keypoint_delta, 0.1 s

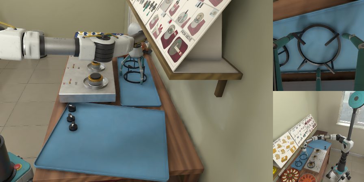R 43 641 1221, 5 99 14, -56 14 -82, 161, tips 0 -86 199, 75 44 199, -75 44 200. Base. Camera 665, 4 53 85, 100 -8 0

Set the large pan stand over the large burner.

R509509519486527466490478470i500499500m500500500 B500500500
